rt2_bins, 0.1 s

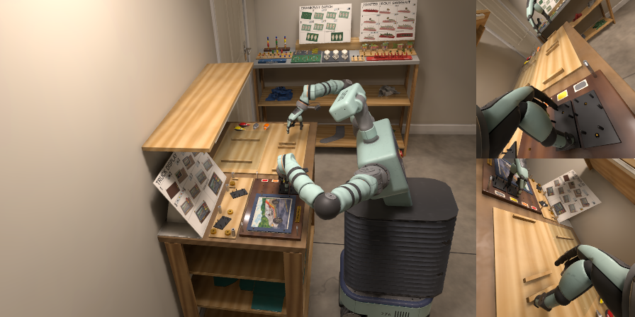R 482 -219 110, 0 0 -100, 82 58 0, 42, tips 13 2 105, 12 76 106, 5 37 62. L 491 159 35, 1 1 -100, -43 90 0, 35, tips 12 -6 105, 13 -70 105, 5 -37 58. Base. Camera 272 1581 1085, 24 -82 -53, -97 -22 -10

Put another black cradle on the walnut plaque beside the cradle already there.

0 128 128 128 128 128 128 123 128 128 128 128 128 128 128 128 128 128 128 128 128 128 128 131 128 131 128 128 125 128 128 128 128 128 128 128
